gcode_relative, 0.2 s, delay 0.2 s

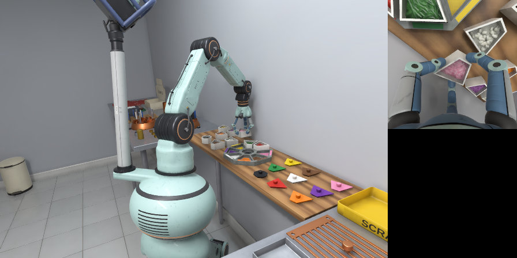R 466 -181 68, 1 0 -100, 47 88 0, 51, tips 0 -23 145, 35 18 146, -34 18 146. Camera -854 -420 512, 88 36 -29, 36 -93 -9

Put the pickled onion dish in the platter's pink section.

G91 G1 X-47.5 Y-30.9 Z1.9 A0.4 B0.1 C-14.7 S36.8
